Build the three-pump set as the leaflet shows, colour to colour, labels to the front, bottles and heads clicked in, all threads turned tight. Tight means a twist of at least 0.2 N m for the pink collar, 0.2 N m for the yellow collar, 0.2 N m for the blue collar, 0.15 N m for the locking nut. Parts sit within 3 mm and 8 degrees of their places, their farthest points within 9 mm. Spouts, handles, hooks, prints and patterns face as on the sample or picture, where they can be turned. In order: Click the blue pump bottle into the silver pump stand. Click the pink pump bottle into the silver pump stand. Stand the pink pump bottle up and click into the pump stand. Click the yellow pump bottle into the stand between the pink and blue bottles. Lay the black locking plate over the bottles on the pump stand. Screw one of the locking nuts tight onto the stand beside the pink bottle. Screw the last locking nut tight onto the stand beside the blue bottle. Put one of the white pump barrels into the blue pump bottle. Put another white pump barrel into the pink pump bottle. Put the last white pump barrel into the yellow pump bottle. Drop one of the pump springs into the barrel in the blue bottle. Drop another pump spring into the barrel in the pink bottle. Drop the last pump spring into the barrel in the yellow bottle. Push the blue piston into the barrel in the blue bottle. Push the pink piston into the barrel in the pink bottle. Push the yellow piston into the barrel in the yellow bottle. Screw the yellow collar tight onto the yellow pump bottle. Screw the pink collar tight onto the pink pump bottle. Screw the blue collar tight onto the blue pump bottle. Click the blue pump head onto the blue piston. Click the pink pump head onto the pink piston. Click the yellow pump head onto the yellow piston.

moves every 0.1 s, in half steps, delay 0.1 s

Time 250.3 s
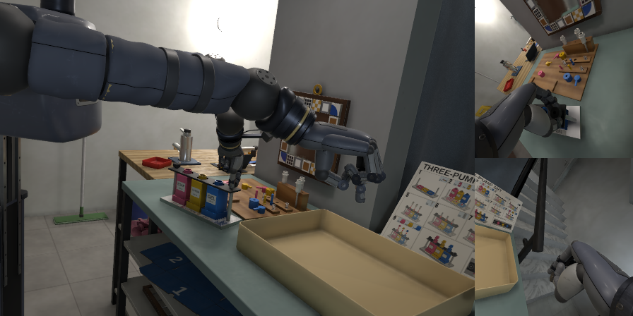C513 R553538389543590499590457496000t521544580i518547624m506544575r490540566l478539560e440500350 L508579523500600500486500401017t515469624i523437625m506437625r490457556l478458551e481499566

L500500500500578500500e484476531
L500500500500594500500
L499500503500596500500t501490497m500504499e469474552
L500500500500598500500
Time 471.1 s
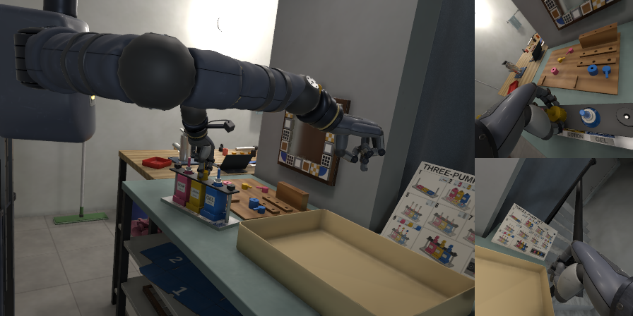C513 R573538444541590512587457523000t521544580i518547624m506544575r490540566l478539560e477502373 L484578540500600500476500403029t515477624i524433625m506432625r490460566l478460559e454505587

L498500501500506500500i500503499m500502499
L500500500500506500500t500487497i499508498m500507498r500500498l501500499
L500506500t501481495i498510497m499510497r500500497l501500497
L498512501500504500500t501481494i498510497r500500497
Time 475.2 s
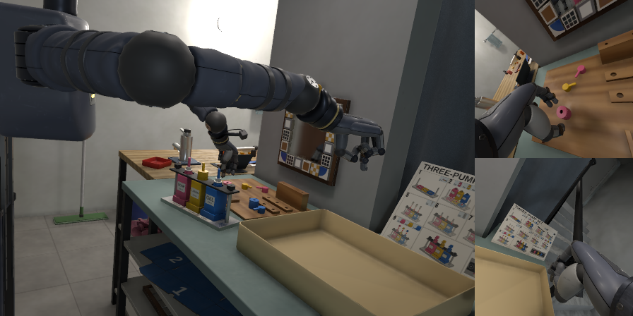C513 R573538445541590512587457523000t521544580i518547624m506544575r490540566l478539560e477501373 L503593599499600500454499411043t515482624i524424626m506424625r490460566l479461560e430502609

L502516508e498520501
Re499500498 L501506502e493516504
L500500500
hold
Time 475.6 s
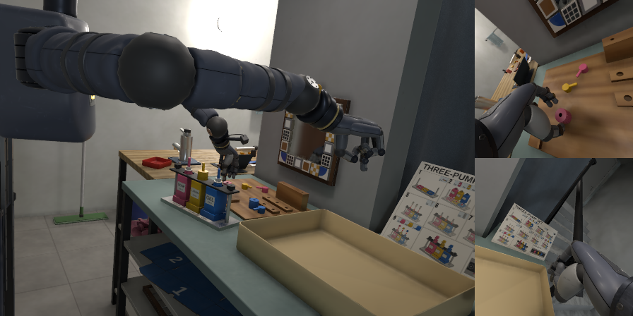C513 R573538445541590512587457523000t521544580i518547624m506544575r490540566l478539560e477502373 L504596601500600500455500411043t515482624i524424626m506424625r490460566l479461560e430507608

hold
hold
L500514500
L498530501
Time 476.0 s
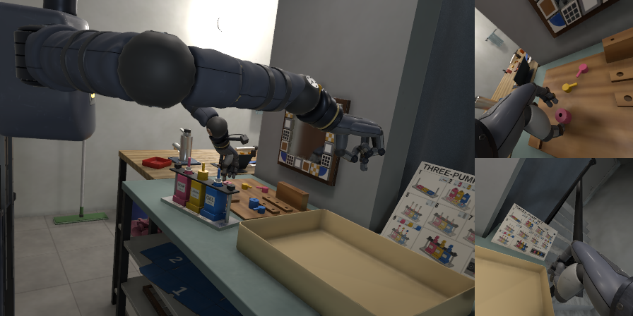C513 R573538445541590512587457523000t521544580i518547624m506544575r490540566l478539560e477501373 L504596601500600500455500411043t515482624i524424626m506424625r490460566l479461560e430507608

L498534501
L500526500
hold
hold
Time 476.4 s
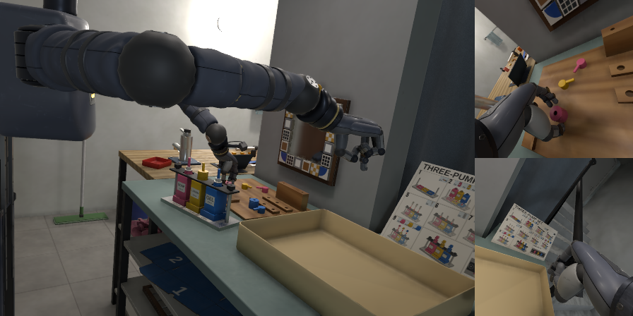C513 R573538445541590512587457523000t521544580i518547624m506544575r490540566l478539560e477501373 L504603601500600500455500411043t515482624i524424626m506424625r490460566l479461560e431510607

L500500500
hold
Lt500496500i500505500m500504500
Lt500489500i500511500m500511500
Lt500495500i500502500m500502500
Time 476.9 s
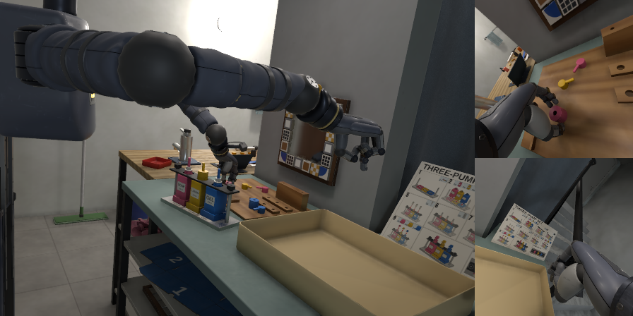C513 R573538445541590512587457523000t521544580i518547624m506544575r490540566l478539560e477501373 L504603601500600500455500411039t515480624i524427626m506426625r490460566l479461560e431510607

Li500503500m500502500
Lt500500499i500503500m500501500
Lt500495499i500506499m500504499r500500499l500500499
Lt501490498i499506499m500505499r500500497l500500497
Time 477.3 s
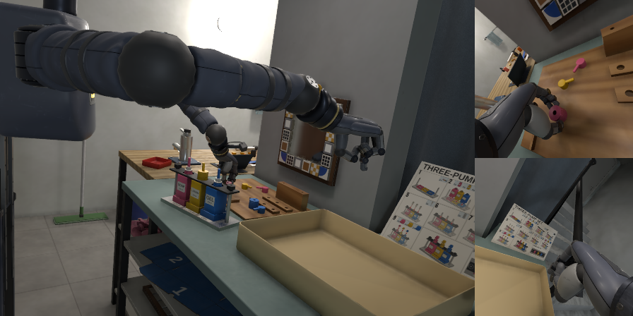C513 R573538445541590512587457523000t521544580i518547624m506544575r490540566l478539560e477501373 L504603601500600500455500411029t515476624i524432626m506431625r490460566l479461560e431510607

Lm500504499l501500497
L500496500t501491498i499505499r500500497
L499484498t501491498i499506498m500504499r500500497l501499498
L498470496t501490498l500500498
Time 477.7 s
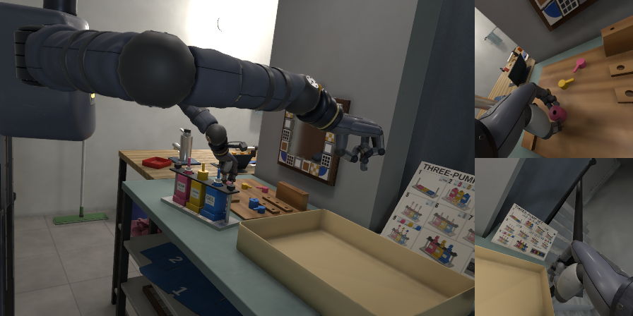C513 R573538445541590512587457523000t521544580i518547624m506544575r490540566l478539560e477501373 L504602601500600500455500411026t515474624i524433626m506432625r490460563l479461556e431510607

L493452483500498500500r500500497l500500498
L488438464498494501500m500504499r500500497l500500498e496468505
L478432441498490501500l500499498e503464501
L472436424500486500500t501489498i500506499m500505499r500499497l500499498e513470491
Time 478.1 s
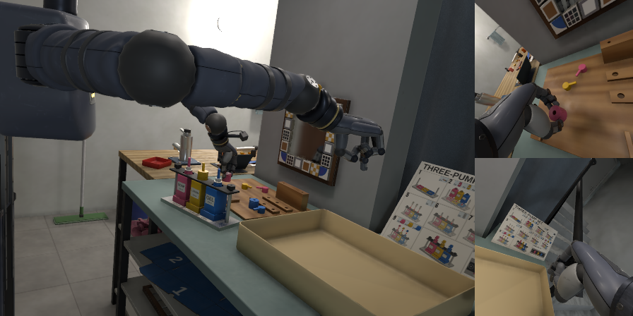C513 R573538445541590512587457523000t521544580i518547624m506544575r490540566l478539560e477501373 L502591596500600500458500409026t515474624i523433625m506433625r491460559l479460554e430506609

L470442416500484500500l500499498
R500500500 L469442415500484500500
L469444415501484502500m500505498r499499499l500499499
L469444415499484503500e537476472
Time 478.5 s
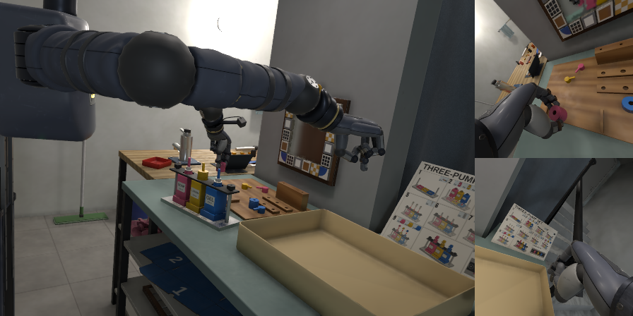C513 R573538445541590512587457523000t521544580i518547624m506544575r490540566l478539560e477501373 L495578578501600500468500405026t515474624i524433626m506433625r491459557l478459551e433500607

L468444413498484501500e538476469
L468444413500484500500e541478465
L468444413501482502500e547466455
L471444414499484503500e548438441
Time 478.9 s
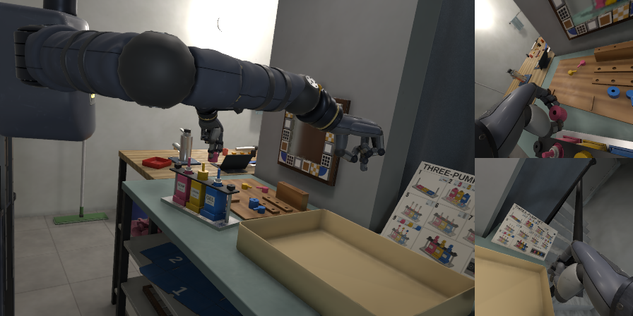C513 R572538445541590512587457523000t521544580i518547624m506544575r490540566l478539560e477501373 L488566560501600500480500402026t515474624i524433626m506433625r490458556l478458551e441495600

L472446416498486501500e543416430
L472448420498488501500e534410426
L476458436501492502500e524426433
L482472457e511444451
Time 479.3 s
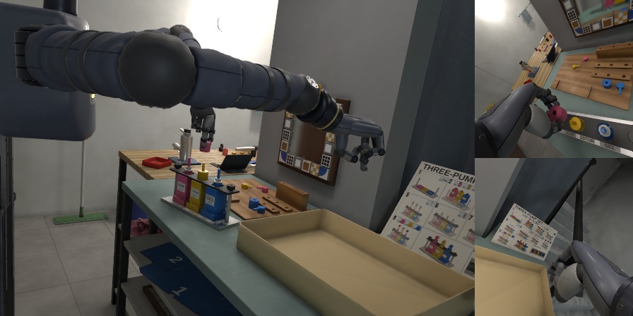C513 R573538444541590512587457523000t521544580i518547624m506544575r490540566l478539560e477501373 L482554542500600500489500401026t515474624i524433626m506433625r490458556l478458551e449479586

L492486480498498501500e503470476
hold
hold
hold
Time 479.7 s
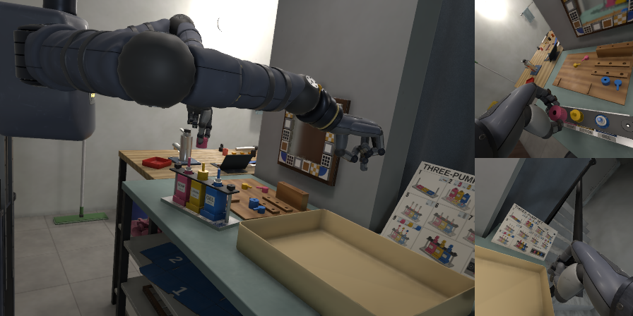C513 R572538445541590512587457523000t521544580i518547624m506544575r490540566l478539560e477501373 L481552538500600500491500400026t515474624i524433626m506433625r490458556l478458551e451472580

B500500501
B500500511
B500500528
B500500544
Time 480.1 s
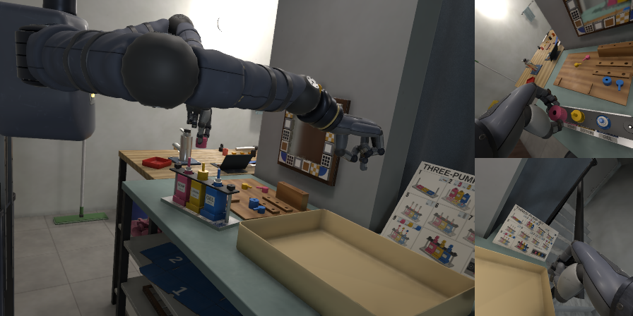C513 R573538448541590513587457525000t521544580i518547624m506544575r490540566l478539560e478501374 L479552540500600500493500400026t515474624i524433626m506433625r490458556l478458551e450472581

R498498510 B500500549
B500500541
L498500501 B500500523
R501500493
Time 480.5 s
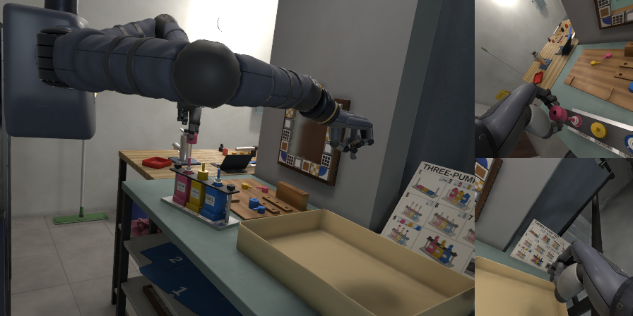C513 R575538472539590517583457536000t521544580i518547624m506544575r490540566l478539560e491501387 L471552552500600499505499400026t515474624i524433626m506433625r490458556l478458551e436472588

R502500487 L502498490
hold
hold
hold
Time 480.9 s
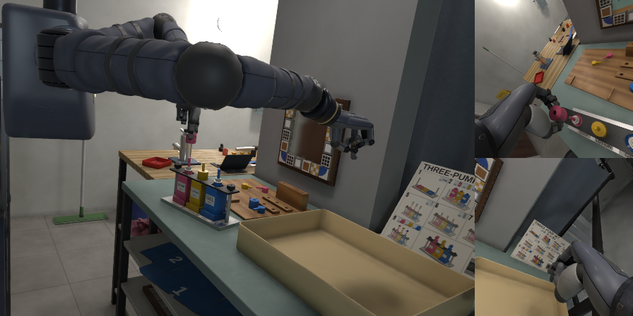C513 R576538473539590518583457536000t521544580i518547624m506544575r490540566l478539560e492501388 L471552551500600500506500400026t515474624i524433626m506433625r490458556l478458551e435472589

hold
hold
hold
L504506495
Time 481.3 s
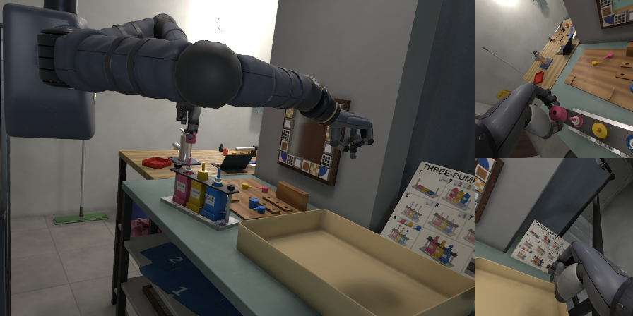C513 R576538473539590518583457536000t521544580i518547624m506544575r490540566l478539560e492501388 L471552552500600500506500400026t515474624i524433626m506433625r490458556l478458551e435472589

L507514496
L504518500t502489497i498506498r500499499
L503516501
hold
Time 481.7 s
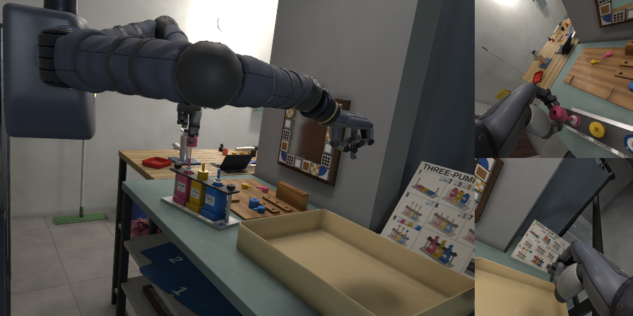C513 R576538473539590518583457536000t521544580i518547624m506544575r490540566l478539560e492501388 L472555552500600500506500400026t516474624i524433625m506433625r490458556l478458551e436474588

L499502498
hold
hold
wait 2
L498518501
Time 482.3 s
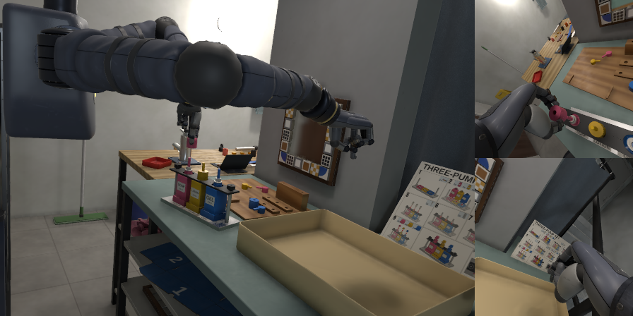C513 R576538473539590518583457536000t521544580i518547624m506544575r490540566l478539560e492501388 L472556551500600500506500400026t516474624i523433625m506433625r490457556l478458551e437474588

L497536499
L497550499
L498556501
L501548502
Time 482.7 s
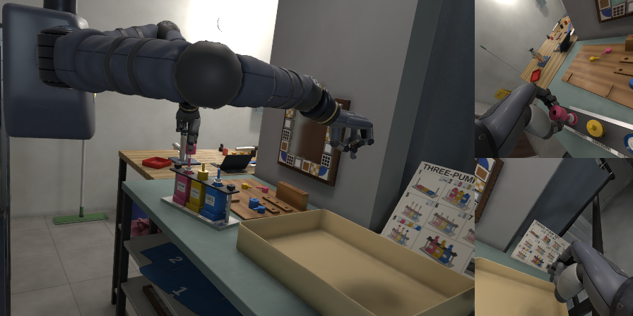C513 R576538473539590518583457536000t521544580i518547624m506544575r490540566l478539560e492501388 L471562551500600500506500400026t516474624i523433625m506433625r490457556l478458551e439478588

L500534500
L497522499t500489498i500506499
L498516501
L500508500
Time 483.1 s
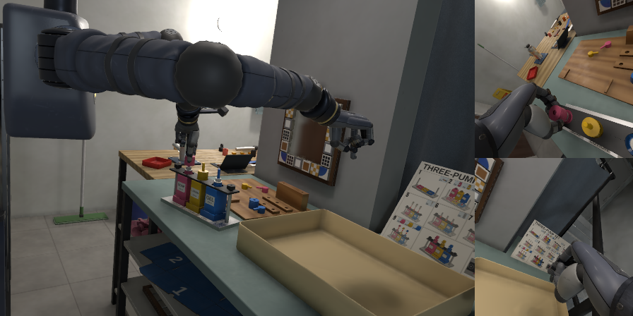C513 R576538473539590518583457536000t521544580i518547624m506544575r490540566l478539560e492501388 L471571551500600500506500400026t516474624i523433625m506433625r490457556l478458551e441484587

L500504500
hold
hold
hold
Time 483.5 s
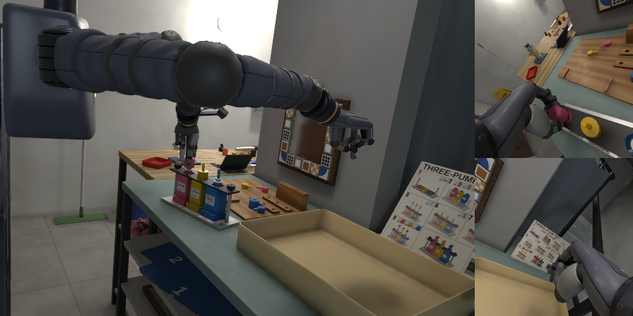C513 R576538473539590518583457536000t521544580i518547624m506544575r490540566l478539560e492501388 L471572552500600500506500400026t515474624i524433626m506433625r490457556l478458551e442485587

hold
hold
L498498501
hold
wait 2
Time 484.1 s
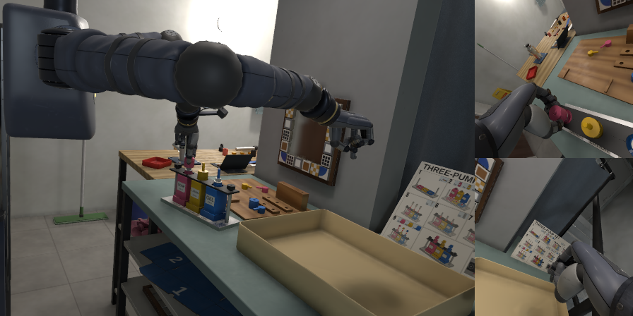C513 R576538473539590518583457536000t521544580i518547624m506544575r490540566l478539560e492501388 L471572552500600500506500400026t515474624i524433626m506433625r490457556l478458551e441484587

L500508500e503498496
L500516500
L500518500
L501516502
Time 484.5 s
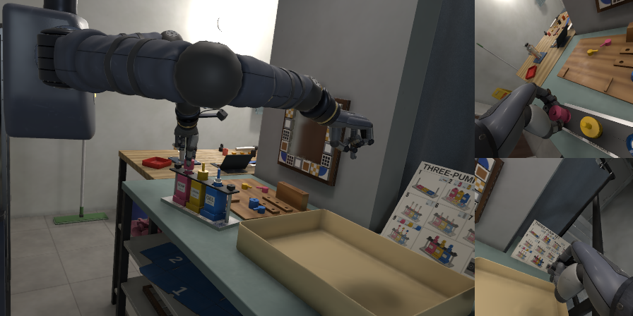C513 R576538473539590518583457536000t521544580i518547624m506544575r490540566l478539560e492501388 L471574552500600500506500400026t515474624i524433626m506433625r490457556l478458551e442485587

L501514502
L498514501
hold
hold
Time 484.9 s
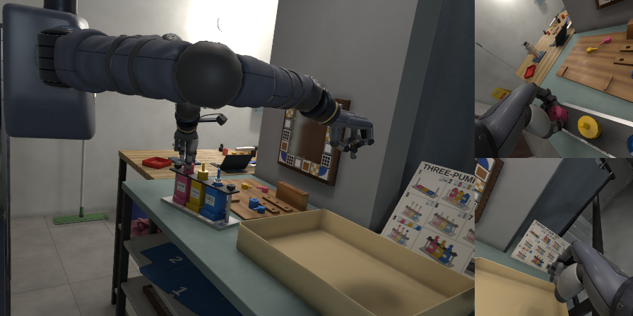C513 R576538473539590518583457536000t521544580i518547624m506544575r490540566l478539560e492501388 L471577552500600500506500400026t515474624i524433625m506433625r490457556l478458551e443487586

hold
L500502500500540500500
L500502500500582500500e474496532
L500502500500598500500e455516557
L501502502499598498500
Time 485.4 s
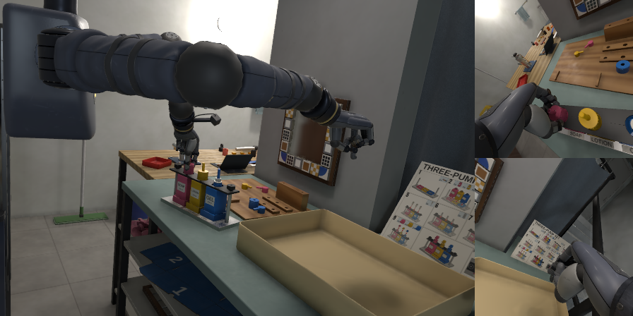C513 R576538473539590518583457536000t521544580i518547624m506544575r490540566l478539560e492501388 L471577552500600500477500403026t515474624i524433626m506433625r490457556l478458551e440486589

L500502500499600498500e433504562
L499502498500600500500e415520574
L500502500500600500500e397534579
L500502500499600498500e387540573
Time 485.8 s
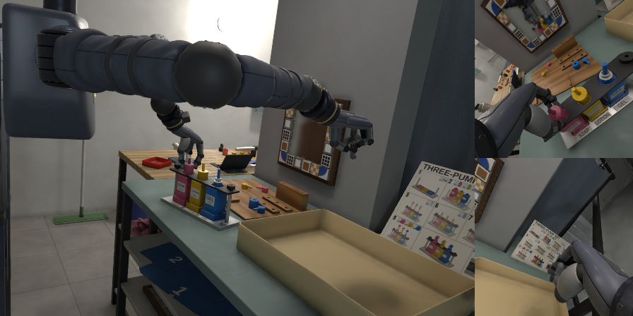C513 R576538473539590518583457536000t521544580i518547624m506544575r490540566l478539560e492501388 L471577552499600500418499443026t515474624i524433626m506433625r490457556l478458551e426489604

L500502500499600498500e399522553
L500502500499598498500
L499504498500596500500e463450508
L499504498498592501500
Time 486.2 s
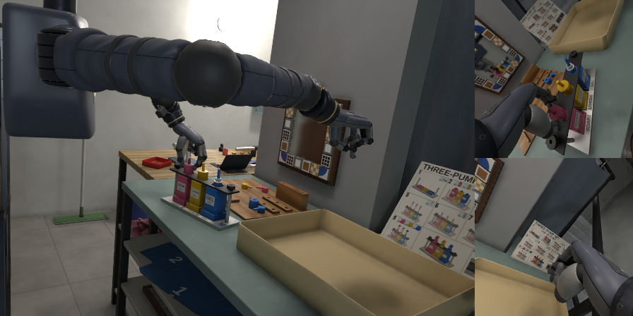C513 R575538473539590518583457536000t521544580i518547624m506544575r490540566l478539560e492501388 L471577552500600500401500512026t515474624i524433626m506433625r490457556l478458551e406492615

L500502500497560499500
L501500502499524498500
hold
hold
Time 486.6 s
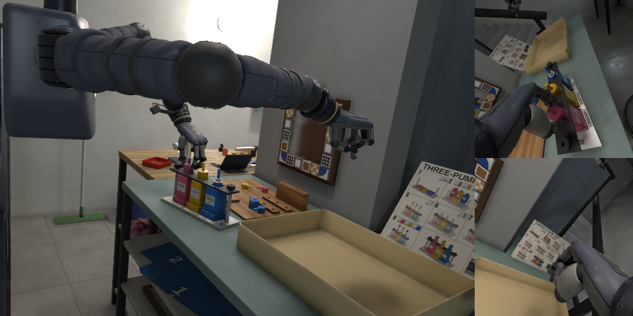C513 R576538473539590518583457536000t521544580i518547624m506544575r490540566l478539560e492501388 L471577552500600500415500553026t515474624i524433625m506433625r490457556l478458551e408479611

L500502500500498500500t500490498i499504499m500504499
L499502498500490500500t500496499i500502499m500502499
L499502498500458500500t500501500i500499500m500499500
L498502501500424500500t501502500i500498500m500498500
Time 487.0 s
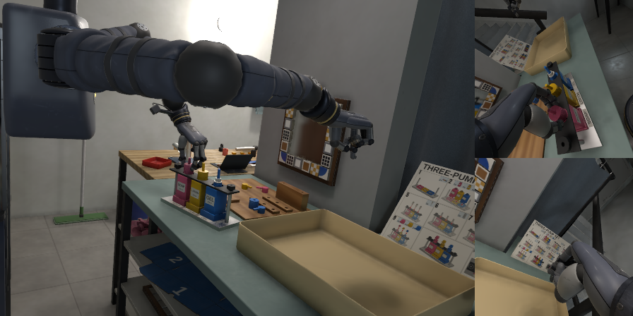C513 R576538473539590518583457536000t521544580i518547624m506544575r490540566l478539560e492501388 L471577552500600500415500553026t515475624i524433625m506433625r490457556l478458551e407481612

L499500503500404500500t502503500i500496500m500497500
L502500504500398500500t501504500i500495500m500497500e547554487
L503500501502398499500t500504500i500494500m500495500r500500503l500501503
L502498499502398499500m500497500r500501503e587534459
